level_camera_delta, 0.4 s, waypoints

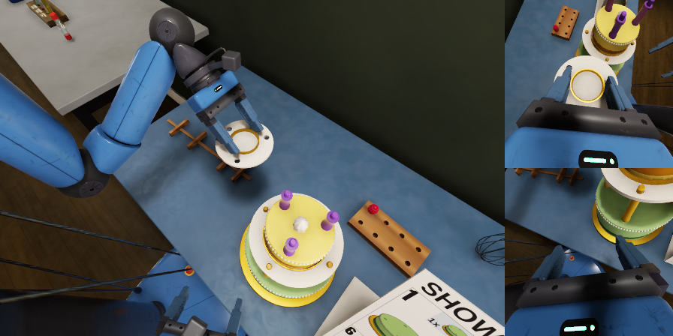R -89 515 16, 14 71 69, 98 0 -20, 94. L -24 393 311, 53 71 -46, -66 0 -75, 63. Base. Camera 669, -2 86 52, 100 2 0

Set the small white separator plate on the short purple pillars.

R500500500 L556437414499512499490
